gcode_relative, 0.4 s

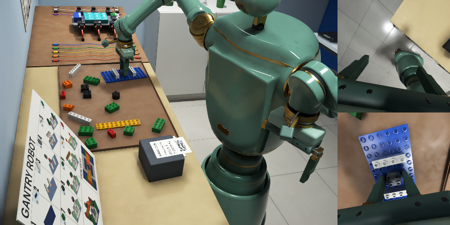R 280 -537 849, 1 0 -100, -18 -98 0, 39. L 360 355 1058, 0 0 -100, 9 -100 0, 110. Base. Camera 943 635 1563, -52 -64 -57, -81 58 9

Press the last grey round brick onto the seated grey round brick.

T1 G91 G1 X6.8 Y6.9 Z28.2 A0.4 B0.2 C1.7 S39.4
